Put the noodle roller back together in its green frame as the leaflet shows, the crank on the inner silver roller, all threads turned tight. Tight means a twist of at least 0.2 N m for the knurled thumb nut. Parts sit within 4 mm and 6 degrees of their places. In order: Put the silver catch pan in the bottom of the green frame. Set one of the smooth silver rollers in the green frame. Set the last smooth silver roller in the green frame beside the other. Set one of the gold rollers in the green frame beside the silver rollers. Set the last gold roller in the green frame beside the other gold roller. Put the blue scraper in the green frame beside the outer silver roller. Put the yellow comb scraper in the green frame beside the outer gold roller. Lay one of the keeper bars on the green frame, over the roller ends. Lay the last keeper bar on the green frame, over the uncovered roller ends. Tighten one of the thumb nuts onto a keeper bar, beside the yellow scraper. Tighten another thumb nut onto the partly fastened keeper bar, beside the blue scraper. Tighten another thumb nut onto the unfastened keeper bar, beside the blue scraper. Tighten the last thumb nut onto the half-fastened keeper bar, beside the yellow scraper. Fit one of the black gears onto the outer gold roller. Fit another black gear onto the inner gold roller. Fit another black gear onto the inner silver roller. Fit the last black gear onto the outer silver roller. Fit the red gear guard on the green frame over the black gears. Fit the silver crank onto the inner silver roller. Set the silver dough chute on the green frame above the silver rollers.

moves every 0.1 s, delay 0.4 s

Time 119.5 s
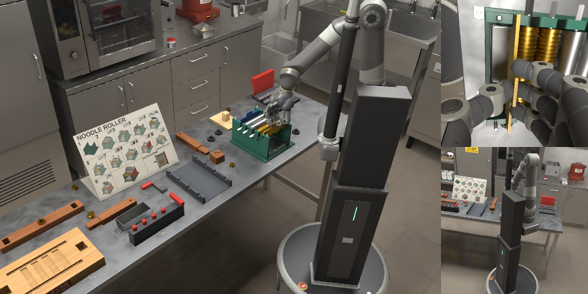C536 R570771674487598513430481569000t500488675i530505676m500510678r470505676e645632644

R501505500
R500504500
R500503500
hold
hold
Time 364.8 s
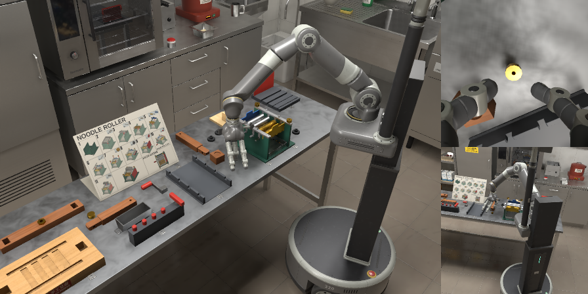C536 R517797643501600496523496403041t500467676i530625657m500531678r470624657e590665667

R501510500
R501520499e493508496
R501524499500499500500
R501522499500499501500
R502517500
R501511500
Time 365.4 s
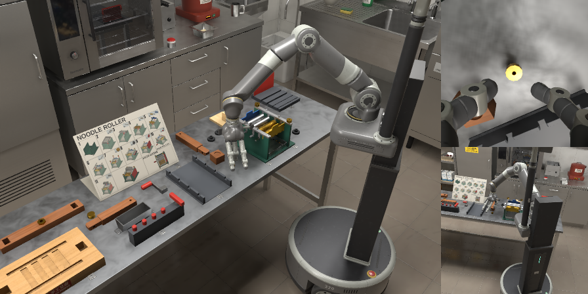C536 R517799643501600496523496403041t500467676i530625657m500531678r470625657e589666667

R500505500
hold
R500500500
Rt500504500m500496500
Rt500512500m500488500
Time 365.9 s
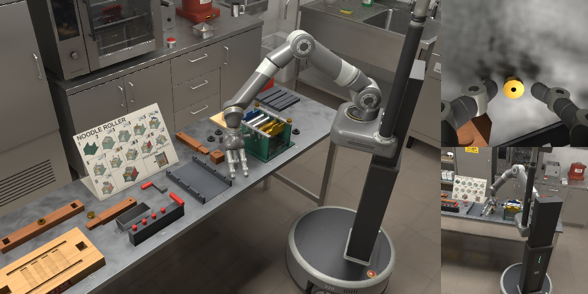C536 R518809643501600496523496403041t500467676i530625657m500531678r470625657e585671666

Rt500502500m500499500
Rt500507498i500498502m500490497r500497503
Rt500515495i500495504m500478492r500494505
Rt500523491i500492507m500466485r500493506
Rt500522491i500492507m500470486r500492506
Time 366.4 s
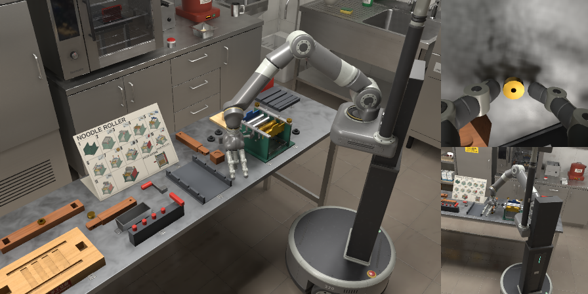C536 R518810643501600496523496403029t500472676i530625657m500525678r470625657e585671666

Rt500522491i500492506m500470486r500492506
R500499500i500492506r500492506
R500495500i500492505r500492505
R500490500t500521492i500492505r500492505
R500488501r500492505
